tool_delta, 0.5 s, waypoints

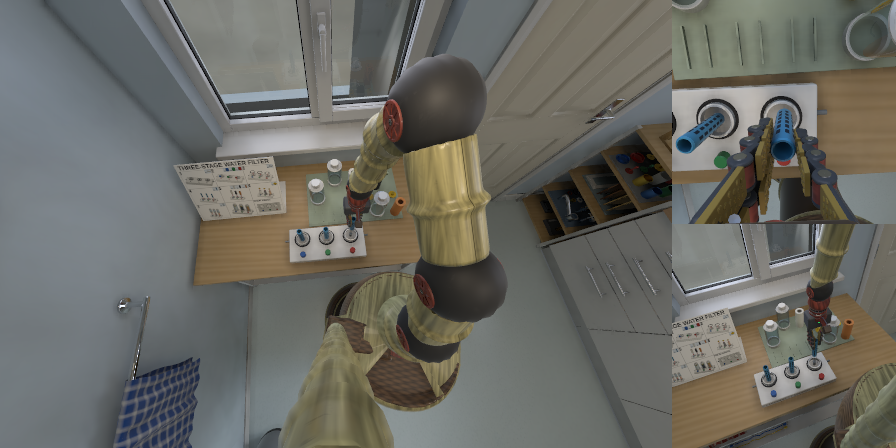R 75 872 352, 0 100 1, 100 0 9, 21. Camera 1062, 0 93 36, 100 0 0

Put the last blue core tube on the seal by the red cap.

R485496517501499500491
